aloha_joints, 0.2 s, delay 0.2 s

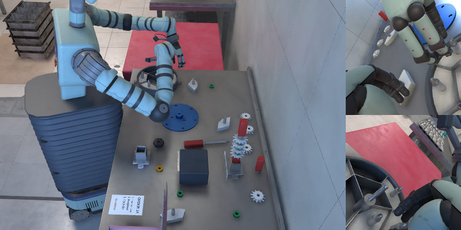R joints 53 35 -39 120 86 -95 36, 435 -18 108, 0 1 -100, 41 91 1, 20, tips 13 22 105, 18 54 106, 3 55 105. L joints 61 36 -41 98 94 -85 11, 517 35 94, 0 1 -100, -31 95 1, 36, tips 13 -15 105, 17 -64 105, 3 -64 105. Torso joints 188. Base. Camera 60 -1302 1089, 22 68 -69, 95 -31 0
[1.064, 0.637, -0.716, 1.717, 1.646, -1.488, 0.200, 0.45, 0.013, -0.015, 0.105, 0.017, -0.064, 0.105, 0.003, -0.064, 0.105, 0.930, 0.613, -0.675, 2.089, 1.492, -1.666, 0.625, 0.25, 0.013, 0.022, 0.105, 0.018, 0.054, 0.106, 0.003, 0.055, 0.105, 0.188, 0.000, 0.000, 0.000]

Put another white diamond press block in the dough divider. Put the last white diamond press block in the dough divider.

[1.265, 0.332, -0.719, 1.187, 1.773, -1.533, -0.244, 0.45, 0.013, -0.015, 0.105, 0.017, -0.064, 0.105, 0.003, -0.064, 0.105, 0.824, 0.774, -0.519, 2.080, 1.498, -1.642, 0.644, 0.45, 0.013, 0.014, 0.105, 0.018, 0.063, 0.106, 0.003, 0.064, 0.105, 0.188, 0.000, 0.000, 0.000]
